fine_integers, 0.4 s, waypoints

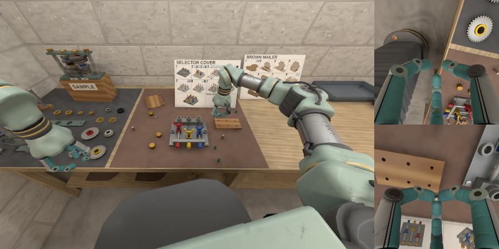R 588 -305 893, 0 0 -100, 54 84 0, 8, tips 0 -12 132, 10 6 132, -10 6 132. L 381 300 991, 0 0 -100, 87 50 0, 23, tips 0 20 147, 17 -10 146, -17 -10 146. Base. Head -12 46. Camera 105 -17 1376, 67 -15 -72, -21 -98 0
58751,-30534,89289,8849,30123,-49,757,0,-1190,13205,996,580,13208,-1031,601,13192,38060,29954,99095,15678,27202,-58,2347,0,1970,14659,1676,-997,14646,-1741,-985,14635,0,0,0,-2151,8061

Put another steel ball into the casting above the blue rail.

59799,-20118,91289,8814,30163,-51,0,0,-931,13087,639,400,12999,-681,435,13003,38031,29972,99120,15677,27197,-57,2349,0,1992,14668,1701,-1021,14658,-1758,-957,14646,20,19,-5,-2148,8061
